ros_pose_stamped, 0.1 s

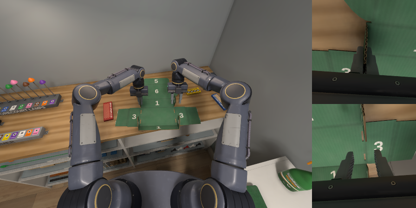R 558 -124 88, -29 -1 -96, 4 -100 0, 37. L 595 106 32, -18 0 -98, 4 -100 0, 3. Base. Head 0 50. Camera 51 0 672, 64 0 -77, 0 -100 0
right_pose: {position: {x: 0.5577, y: -0.1244, z: 0.0877}, orientation: {x: 0.989, y: 0.019, z: -0.149, w: 0.003}}
right_gripper: {position: 0.0375}
left_pose: {position: {x: 0.5950, y: 0.1060, z: 0.0322}, orientation: {x: 0.996, y: 0.018, z: -0.089, w: 0.000}}
left_gripper: {position: 0.0030}
base: {forward: 0.0000, left: 0.0000, turn_left: 0.000}
head: {pan: 0.001, tilt: 0.874}

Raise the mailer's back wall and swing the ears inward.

right_pose: {position: {x: 0.5660, y: -0.1245, z: 0.0786}, orientation: {x: 0.988, y: 0.019, z: -0.153, w: 0.003}}
left_pose: {position: {x: 0.5974, y: 0.1063, z: 0.0334}, orientation: {x: 1.000, y: 0.019, z: 0.004, w: -0.003}}
left_gripper: {position: 0.0004}
base: {forward: 0.0000, left: 0.0000, turn_left: -0.001}
